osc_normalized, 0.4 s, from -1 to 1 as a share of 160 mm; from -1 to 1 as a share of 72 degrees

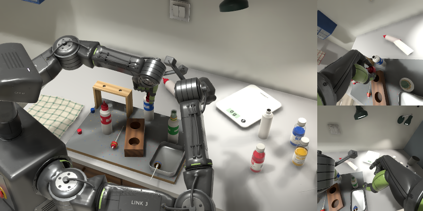R 501 -217 309, 11 50 -86, 99 -14 5, 33, tips 15 14 124, 15 80 125, 6 44 74, -10 40 66, -21 39 59. L 514 -29 186, 0 1 -100, -52 -86 -1, 11, tips 16 -29 124, 15 -64 125, 7 -45 64, -10 -42 57, -22 -42 52. Base. Camera -291 -846 1187, 53 51 -67, 69 -72 0

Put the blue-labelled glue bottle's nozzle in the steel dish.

[0.014, -0.540, 0.083, -0.107, 0.035, 0.130, 0.31, 0.000, 0.000, 0.000, 0.000, 0.000, 0.000, 0.000, 0.000, 0.000, 0.000, 0.000, 0.000, 0.000, 0.000, 0.000, -0.265, -0.487, 0.039, 0.009, 0.011, -0.297, 1.00, 0.000, 0.000, 0.000, 0.000, 0.000, 0.000, 0.000, 0.000, 0.000, 0.000, 0.000, 0.000, 0.000, 0.000, 0.000, 0.000, 0.000, 0.000]
